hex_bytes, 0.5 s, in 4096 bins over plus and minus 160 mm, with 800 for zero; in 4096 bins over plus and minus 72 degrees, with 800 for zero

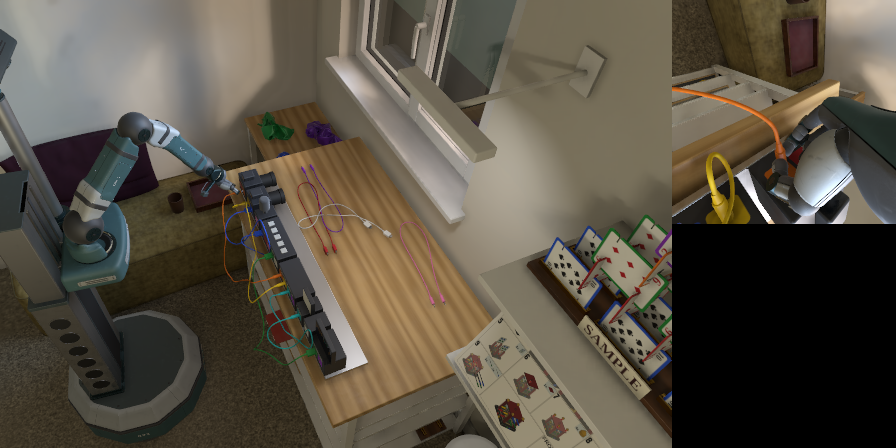R -331 1518 1492, 75 66 -4, -40 51 76, 0, tips 18 36 107, 18 57 109, 7 45 63. Base. Camera 2351, 3 75 66, 100 -4 0

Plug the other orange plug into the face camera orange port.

7FB80681C800800800FFF800800800800800800800800800800800800
